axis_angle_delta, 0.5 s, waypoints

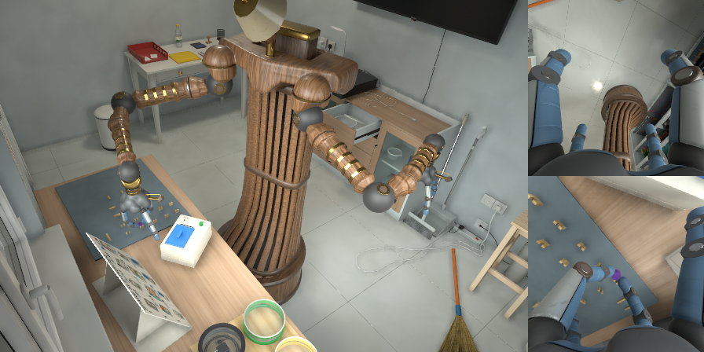R 659 -212 89, 0 0 -100, 99 -16 0, 15, tips 0 -17 179, 140 0 163, 0 18 179, -139 0 163. L -153 714 211, 0 0 -100, 66 75 0, 195, tips 0 110 179, 110 0 179, 0 -110 179, -110 0 179. Base. Camera 1322 837 1279, -66 -42 -62, -58 82 6

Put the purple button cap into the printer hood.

right position: -2.7 3.0 5.4; rotation: 0.20 0.98 -0.01 0.2; gripper: 1.2; thumb: 0.0 0.2 0.0; index: 0.1 0.0 -0.1; middle: 0.0 -0.2 0.0; ring: 0.0 0.0 0.0
left position: 0.0 0.0 0.0; rotation: 0.27 0.16 -0.95 0.5
base: 0.1 0.0 0.0
